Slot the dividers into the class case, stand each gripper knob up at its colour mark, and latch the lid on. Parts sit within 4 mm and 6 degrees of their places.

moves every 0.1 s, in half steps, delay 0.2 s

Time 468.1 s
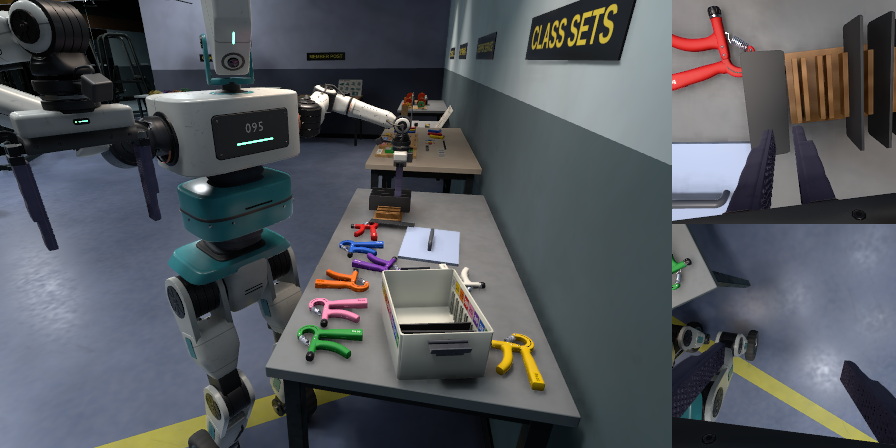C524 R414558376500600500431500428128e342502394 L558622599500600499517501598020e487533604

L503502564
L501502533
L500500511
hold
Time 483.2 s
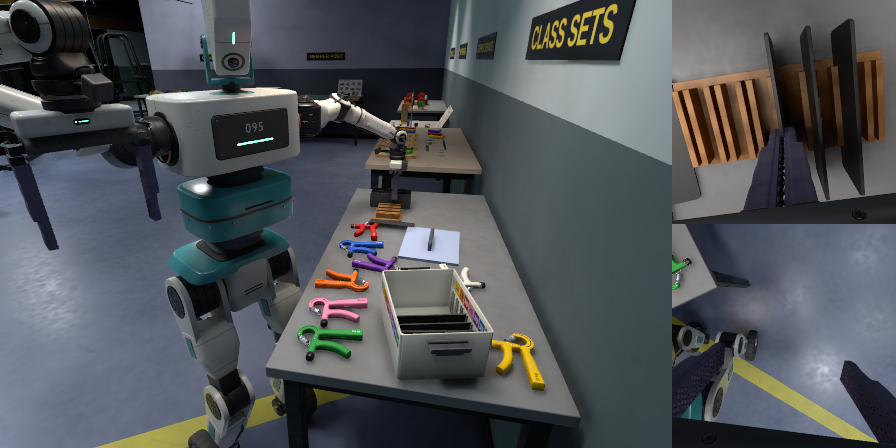C524 R414558376500600500431500428128e342502394 L561639631500600500521500598003e499540602

L499448499
L500416494500502500500
L499398476499510501500e465456504
L495396452499520501500
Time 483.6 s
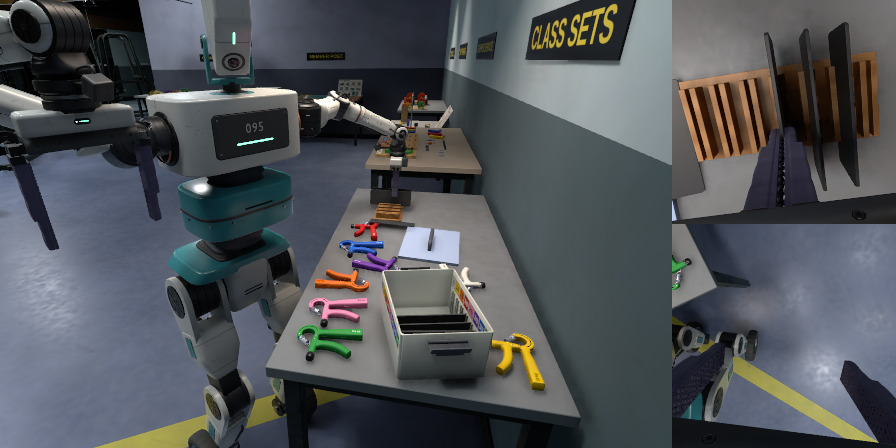C524 R414558376500600500431500428128e342502394 L561633631500600500521500598003e498537602

L494420419500532500500
L493450392499544501500
L493476378497550500500
L492492374497552500500e487496501
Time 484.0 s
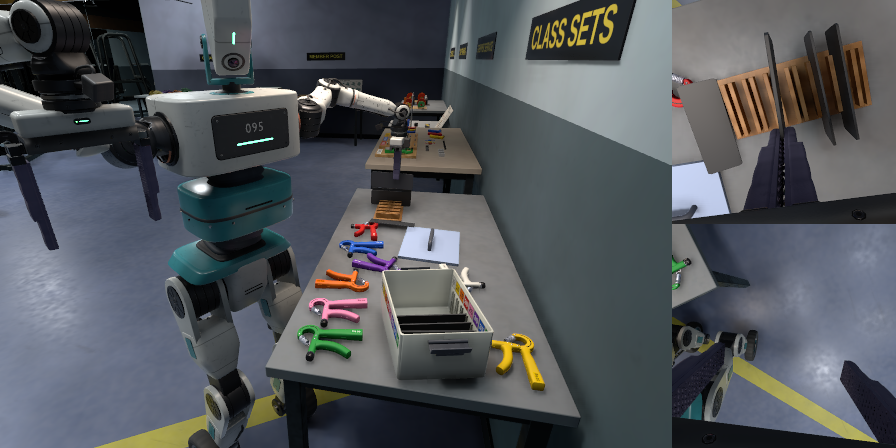C524 R414558376500600500431500428128e342502394 L560610617500600501540499592003e488524603

L490498373499554501500
L492500371499554501500
L492500371496552501500
L490498373496552501500e534506495
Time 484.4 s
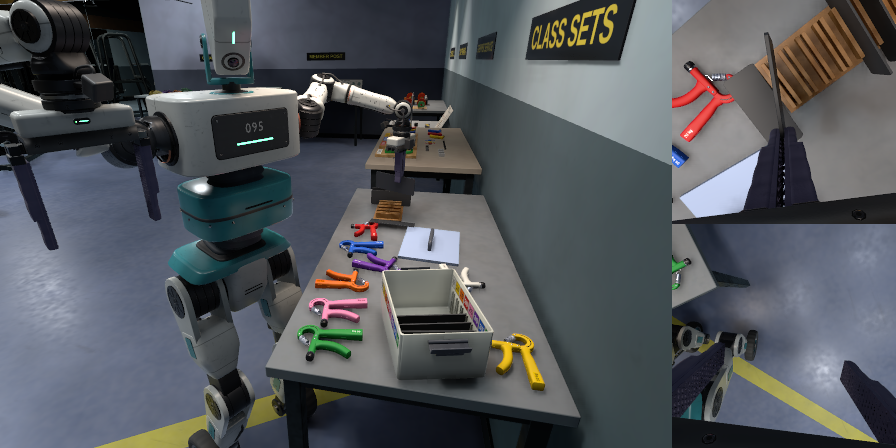C524 R414558376500600500431500428128e342502394 L559608593501600501569499572003e486523603

L492498374499552501500e543512495
L492498374500552500500e557516489
L492498374499552501500e567520485
L492498374499552501500e575522480
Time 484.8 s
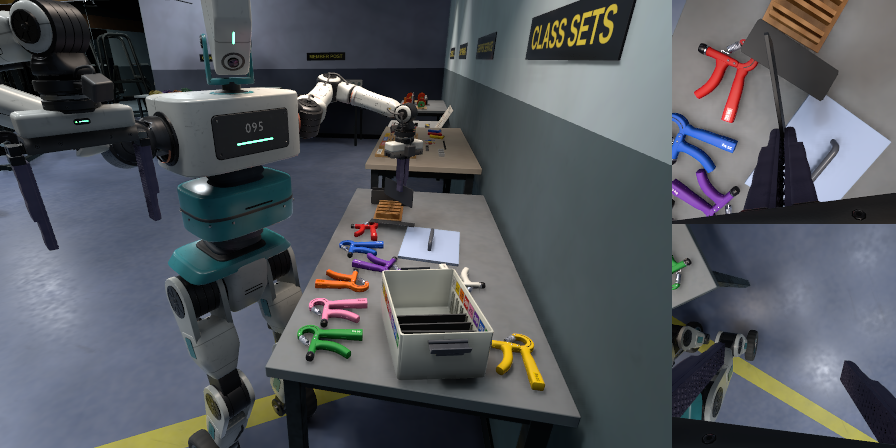C524 R414558376500600500431500428128e342502394 L556608565500600500592500539003e494523602

L492498374497552500500e585526467
L492498374499552501500e592534460
L493498375500552500500e597542448
L492498374499550499500
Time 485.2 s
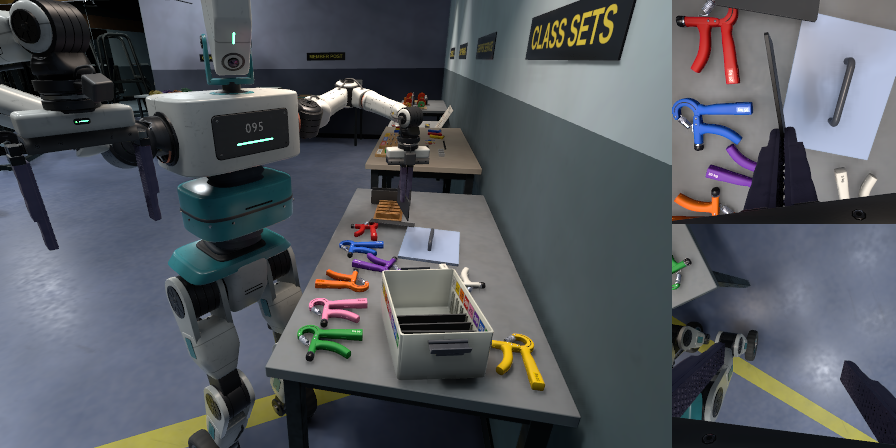C524 R414558376500600500431500428128e342502394 L554608533500600500600500494003e516531594

L490498375500550500500
L492496374500552500500
L492498374497552500500
L492498374497552500500
